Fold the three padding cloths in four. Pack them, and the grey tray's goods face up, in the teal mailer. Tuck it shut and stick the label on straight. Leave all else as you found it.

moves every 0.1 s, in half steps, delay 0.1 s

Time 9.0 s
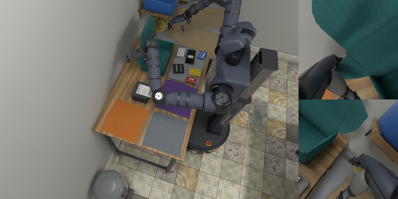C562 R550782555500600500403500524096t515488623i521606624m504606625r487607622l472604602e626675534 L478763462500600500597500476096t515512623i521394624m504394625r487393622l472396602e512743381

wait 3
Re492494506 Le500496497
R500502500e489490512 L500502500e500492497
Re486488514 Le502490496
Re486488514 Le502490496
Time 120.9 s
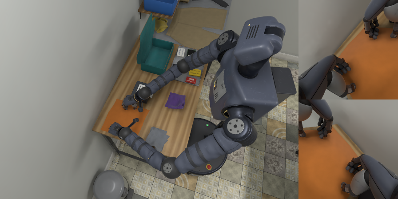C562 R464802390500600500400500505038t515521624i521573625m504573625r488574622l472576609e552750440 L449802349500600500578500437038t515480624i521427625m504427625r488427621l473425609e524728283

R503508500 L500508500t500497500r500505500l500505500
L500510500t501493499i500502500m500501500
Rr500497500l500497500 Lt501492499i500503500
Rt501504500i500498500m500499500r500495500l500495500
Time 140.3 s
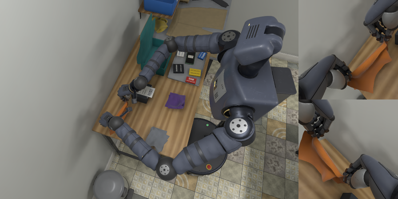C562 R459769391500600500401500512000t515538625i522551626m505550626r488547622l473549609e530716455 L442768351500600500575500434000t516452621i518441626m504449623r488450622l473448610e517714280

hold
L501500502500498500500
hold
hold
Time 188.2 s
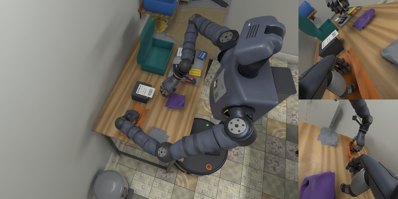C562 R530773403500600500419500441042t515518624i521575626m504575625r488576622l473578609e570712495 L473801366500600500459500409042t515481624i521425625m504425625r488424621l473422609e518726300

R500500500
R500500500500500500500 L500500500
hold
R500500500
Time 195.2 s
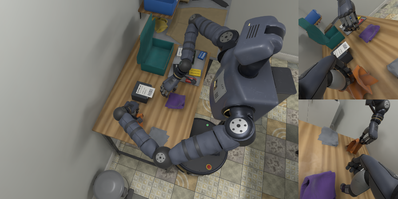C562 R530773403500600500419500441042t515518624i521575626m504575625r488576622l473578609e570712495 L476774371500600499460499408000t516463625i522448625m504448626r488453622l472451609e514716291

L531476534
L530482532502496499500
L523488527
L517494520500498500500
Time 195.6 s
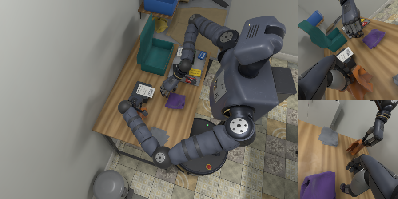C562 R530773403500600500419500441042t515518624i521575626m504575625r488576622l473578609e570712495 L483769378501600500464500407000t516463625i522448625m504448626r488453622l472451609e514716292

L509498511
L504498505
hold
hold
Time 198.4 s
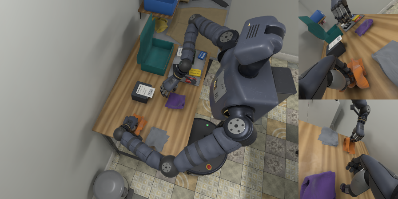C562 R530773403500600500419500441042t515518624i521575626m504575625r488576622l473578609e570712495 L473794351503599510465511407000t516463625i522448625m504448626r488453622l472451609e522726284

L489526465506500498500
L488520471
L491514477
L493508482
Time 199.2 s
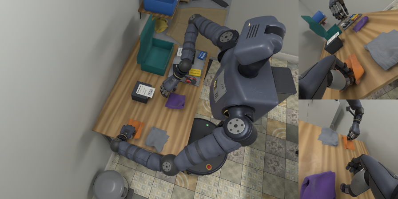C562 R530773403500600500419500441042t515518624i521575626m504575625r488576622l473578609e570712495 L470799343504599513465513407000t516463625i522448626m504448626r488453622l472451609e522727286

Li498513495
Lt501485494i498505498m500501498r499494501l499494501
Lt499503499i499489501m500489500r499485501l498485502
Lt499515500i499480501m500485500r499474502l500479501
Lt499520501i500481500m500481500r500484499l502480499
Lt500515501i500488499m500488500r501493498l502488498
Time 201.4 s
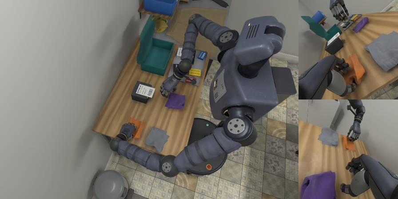C562 R530773403500600500419500441042t515518624i521575626m504575625r488576622l473578609e569712495 L470794343504599511464512407038t515480625i521427625m504427626r487427621l472424609e521725283

L502452506491500502500
L502452512491500502500
L504454517490500503500
L504456520490500503500
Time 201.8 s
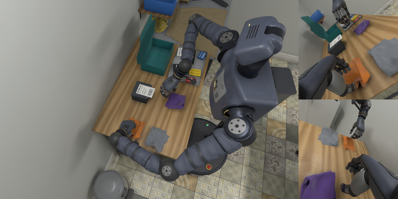C562 R530773403500600500419500441042t515518624i521575626m504575625r488576622l473578609e569712495 L471783346501600503464504407038t515480625i521427625m504427626r487427621l472424609e521720279

L506464519494500502500
L504474515496500501500
L504486507
hold
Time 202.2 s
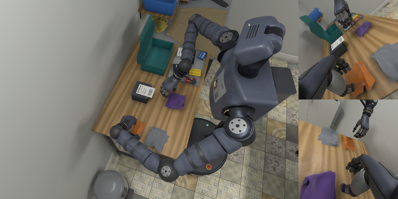C562 R530773403500600500419500441042t515518624i521575626m504575625r488576622l473578609e569712495 L471778348501600500464500407038t515480625i521427625m504427626r487427621l472424609e519717279

hold
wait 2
R503502495500496500500 L502494496
R508504491500490500500 L504488489500498500500
R511508485500484500500 L507480481
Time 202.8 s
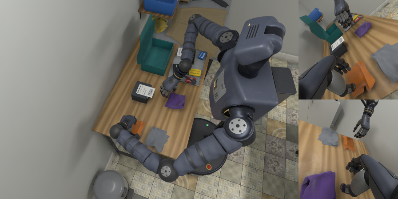C562 R531774402500600500421500438042t515518624i521575626m504575625r488576622l473578609e569712495 L472777347501600500465501406038t515480625i521427625m504427626r487427621l472424609e520717277

R514510480500478500500 L511476473500496500500
R517514477500474500500 L514470464500494500500e516480457
R519516476500470500500 L515468459500494500500e520474452
R519518476500470500500 L517468455500494500500e524480454
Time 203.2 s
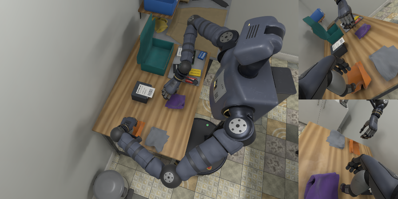C562 R534777398500600501434500425042t515518624i521575626m504575625r488576622l473578609e567713493 L474771340500600500468500405038t515480625i521427625m504427626r487427621l472424609e523713269

R517520477500470500500 L518472453500494500500e526484454
R516520481498468501500 L518474450500494500500
R513520484499468498500 L519474448500494500500
R511520488499470498500 L520476446500494500500
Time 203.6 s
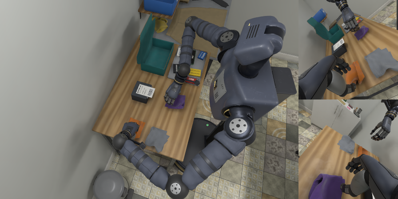C562 R538781393500600500453500411042t515518624i521575626m504575625r488576622l473578609e562713491 L478765329500600500472500404038t515480625i521427625m504427626r487427621l472424609e529709259

R508522491500472500500 L520480443500494500500
R508522494500478500500 L522484442499492498500
R506524498500486500500 L522486439499492498500
R504526499500492500500 L522486437500492500500
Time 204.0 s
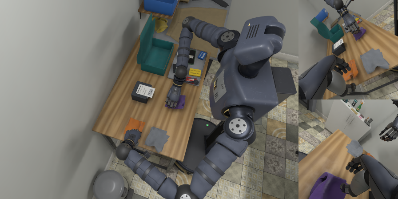C562 R539785392500600500468500405042t515518624i521575626m504575625r488576622l473578609e559712490 L482762318500600500477500403038t515480625i521427625m504427626r487427621l472424609e538706249

R504526499 L524486432500490500500
R504528499500498500500 L526488428500490500500
R504530499 L526490426500490500500
R502530499500498500500 L526490423500490500500
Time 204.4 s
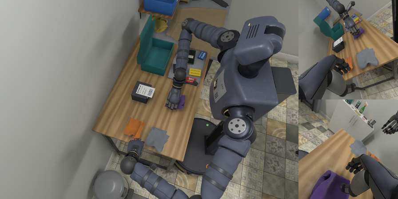C562 R540791392500600500471500404042t515518624i521575626m504575625r488576622l473578609e559715488 L487759303499600500484500401038t515480625i521427625m504427626r487427621l472424609e549701240

R502530499 L528490421500492500500
R502528499500498500500 L527494427499492498500
R500526500 L524496435499492498500
R500520500 L517498449500494500500
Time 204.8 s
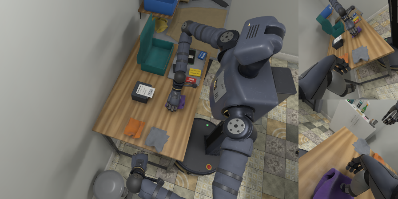C562 R540798391500600500472500404042t515518624i521575626m504575625r488576622l473578609e559718487 L492757287499600500491500400038t515480625i521427625m504427626r487427621l472424609e559696234

R501514502e495500497 L511500464
Re495498497 L506500482
hold
hold
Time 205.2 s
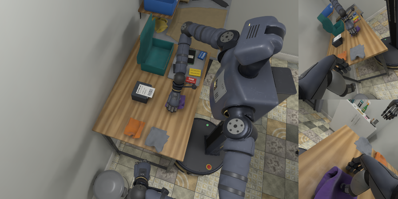C562 R540800391500600500472500404042t515518624i521575626m504575625r488576622l473578609e558718486 L494757280499600500492500400038t515480625i521427625m504427626r487427621l472424609e562694233

R500500500
hold
hold
R500504500
R500506500
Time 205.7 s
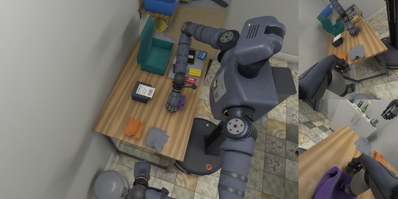C562 R540801391500600500472500404042t515518624i521575626m504575625r488576622l473578609e558718486 L494757281499600500492500400038t515480625i521427625m504427626r487427621l472424609e562694233

R500508500
R500508500 L500500500500498500500
R500508500t500501500
hold
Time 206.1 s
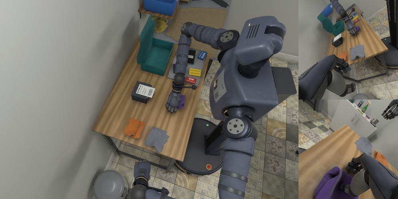C562 R540801391500600500472500404044t514517624i521575626m504575625r488576622l473578609e558719486 L495757281499600500493500400038t515480625i521427625m504427626r487427621l472424609e562694233

hold
Rt501502500
R500508503t501503500
hold
Rt501506500i500494500m500495500r500495500l500496500
hold
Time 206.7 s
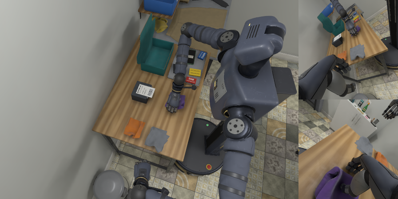C562 R540801391500600501472501404042t515517624i521574626m504574625r488575622l473577609e558719486 L495757281499600500493500400038t515480625i521427625m504427626r487427621l472424609e562694233

R498506501t500505500i500494500m500495500r500495500l500496500
Rt501500500i500494500m500495500r500495500l500496500
R500506500i500494500m500495500r500495500l500495500
Ri500494500m500495500r500495500l500495500
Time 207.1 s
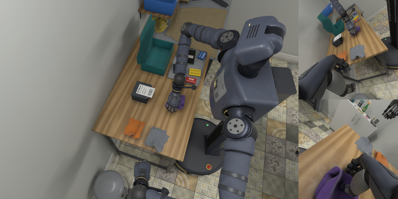C562 R540801391500600501472501404033t515517624i521565626m504566625r488567622l473570609e558719486 L495757280499600500493500400038t515480625i521427625m504427626r487427621l472424609e562694233

Ri500494500m500495500r500495500l500495500
Rt500501500i500494500m500495500r500495500l500495500
Ri500494500m500495500r500495500l500495500
Ri500493500m500495500r500495500l500495500
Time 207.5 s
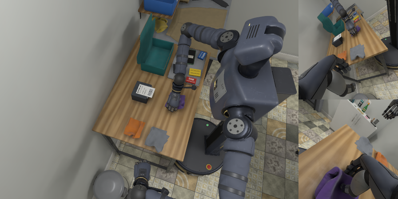C562 R540801391500600501472501404027t514517624i521558626m504560625r488561622l472564609e558719486 L495757280499600500493500400038t515480625i521427625m504427626r487427621l472424609e562694233

R500506503i500493500m500495500r500495500l500495500
Ri500493499m500495500r500495500l500494500
Ri500492498m500494500r500495500l500494500
Rm500494499r500495500l500494500
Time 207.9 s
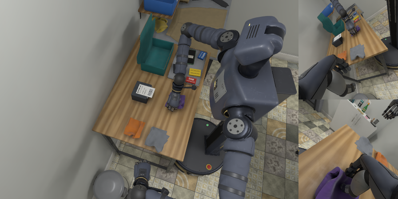C562 R540801391500600500472501404019t514517624i521549625m504553626r488554622l472556609e558719486 L495757280499600500493500400038t515480625i521427625m504427626r487427621l472424609e562694233

Rm500494499r500494500l500494500
R500508503m500495500r500494500l500494500
Rt501506500i500502501m500501500r500495500
R500506503t501516498i499497499m500499499l501497500
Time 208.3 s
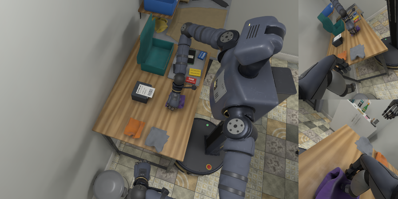C562 R540801391500600501472501404016t514519624i521548625m504550625r487548622l472550610e558719486 L495757280499600500493500400038t515480625i521427625m504427626r487427621l472424609e562694233

Rt502525495i499491496m500496497
Rt503528493i499488494m501493497
Rt502522494i499489495m501493498
hold
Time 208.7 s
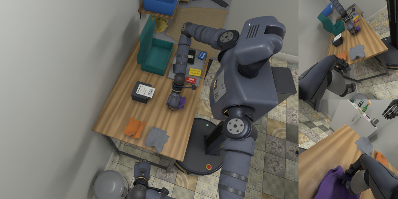C562 R540802391500600500472500404001t516530623i519546624m504547624r488547622l473549610e558719486 L494757281499600500493500400038t515480625i521427625m504427626r487427621l472424609e562694233

Rt502520494m500494498
R498508501t502521493m500494497
Rt502522493
R500506503
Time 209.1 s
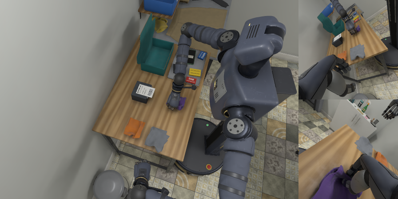C562 R540802391500600500472500404001t515530624i518546624m503546625r488547622l473549610e558719486 L495757281499600500493500400038t515480625i521427625m504427626r487427621l472424609e562694233

hold
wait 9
R500494503
R501486504
R502472509
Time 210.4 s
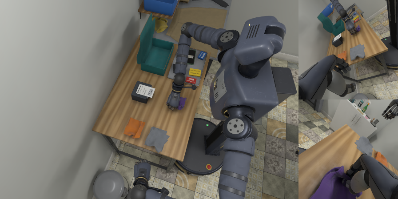C562 R540800392500600500472500404000t516531624i518546624m503546625r488547622l473549610e558718486 L494757280499600500493500400038t515480625i521427625m504427626r487427621l472424609e562694233

R503456513498498501500
R503446519t502522493
R502442521
R502440527
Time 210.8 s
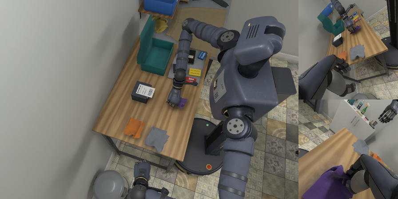C562 R541789395499600500473499404000t516531624i518546624m503546625r488547622l473549610e561711491 L494757281499600500493500400038t515480625i521427625m504427626r487427621l472424609e562694233

R502440533
R501442536
R501444538
R500448540502500499500
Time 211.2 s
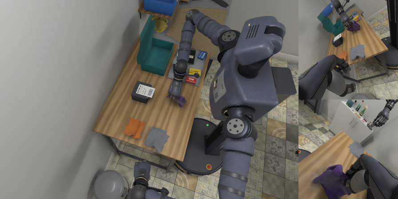C562 R541778402499600500473499404000t516531624i518546624m503546625r488547622l473549610e567699498 L494757280499600500493500400038t515480625i521427625m504427626r487427621l472424609e562694233

R498450541
R497452542503502497500
R492452543503502497500
R489454546504500499500
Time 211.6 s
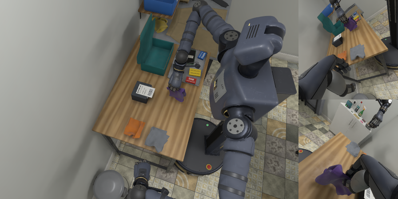C562 R540766412500600501472501404000t516531624i518546624m503546625r488547622l473549610e577690503 L494757281499600500493500400038t515480625i521427625m504427626r487427621l472424609e562694233

R488456547504500499500
R486462546503502497500
R487470540503502497500
R490478532
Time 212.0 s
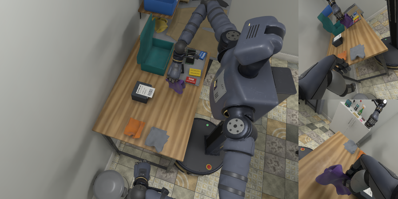C562 R538758421501600503471503404000t516531624i518546624m503546625r488547622l473549610e587686505 L494757281499600500493500400038t515480625i521427625m504427626r487427621l472424609e562694233

R493484522
R496492511
hold
R500500500
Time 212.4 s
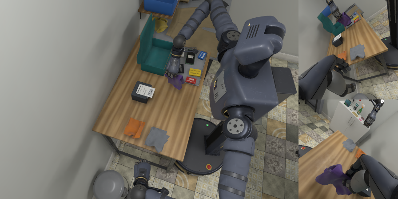C562 R537756425501600504471504404000t516531624i518546624m503546625r488547622l473549610e589686505 L494757281499600500493500400038t515480625i521427625m504427626r487427621l472424609e562694233

hold
hold
hold
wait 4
R498496513503500500500
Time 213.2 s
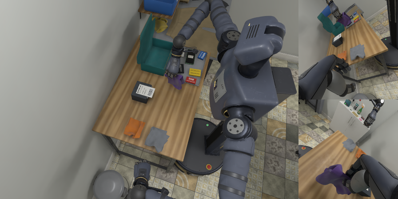C562 R537756425502600504471504404000t516531624i518546624m503546625r488547622l473549610e589686505 L494757281499600500493500400038t515480625i521427625m504427626r487427621l472424609e562694233

R495492525
R490486540
R487482553502502499500
R483480567
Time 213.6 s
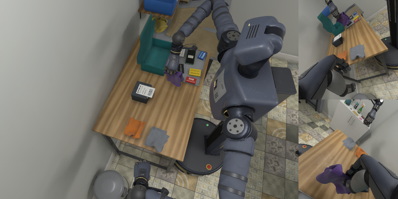C562 R535752434502600506471506405000t516531624i518546624m503546625r488547622l473549610e595685506 L494757281499600500493500400038t515480625i521427625m504427626r487427621l472424609e562694233

R482480575504502499500
R481482576
R478484576504500499500
R478486576504500499500
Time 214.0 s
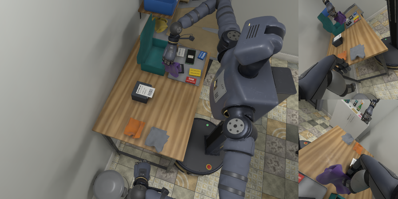C562 R531749449502600508470508405000t516531624i518546624m503546625r488547622l473549610e602684506 L494757281499600500493500400038t515480625i521427625m504427626r487427621l472424609e562694233

R478488576504502499500
R477494578504502499500
R477498578
R474500577503500497500
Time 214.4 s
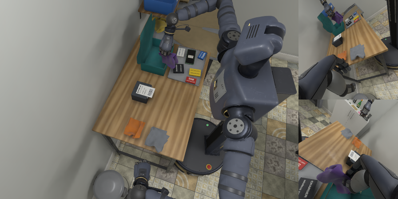C562 R526747468503599510469511405000t516531624i518546624m503546625r488547622l473549610e604684506 L494757281499600500493500400038t515480625i521427625m504427626r487427621l472424609e562694233

R471500580504500499500
R466502581504500499500
R465504582504500499500
R466506581504500499500
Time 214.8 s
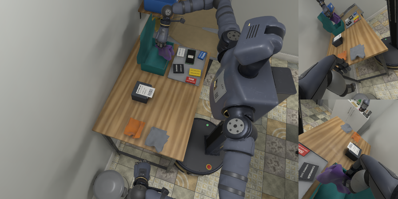C562 R520748484504599512469513406000t516531624i518546624m503546625r488547622l473549610e599684506 L494757281499600500493500400038t515480625i521427625m504427626r487427621l472424609e562694233

R469506578504502499500
R476508573504502499500e469492497 Le499500498
R482510568504500499500
R489518562
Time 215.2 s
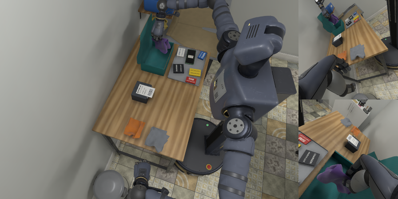C562 R514749500505599515469515406000t516531624i518546624m503546625r488547622l473549610e592683506 L494757281499600500493500400038t515480625i521427625m504427626r487427621l472424609e562694233

R497534555
R499548545500500500500
R500556537498500501500
R501548526
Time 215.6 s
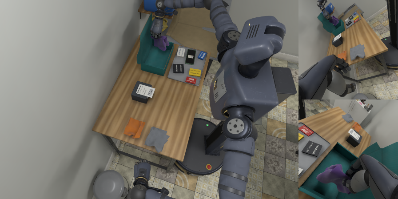C562 R514759510505599514469515406000t516531624i518546624m503546625r488547622l473549610e587685505 L494757281499600500493500400038t515480625i521427625m504427626r487427621l472424609e562694233

R501534517
R501518507
hold
hold
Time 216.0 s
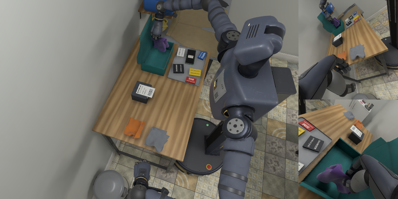C562 R514764512505599514469515406000t516531624i518546624m503546625r488547622l473549610e585686505 L494757281499600500493500400038t515480625i521427625m504427626r487427621l472424609e562694233

hold
hold
hold
hold
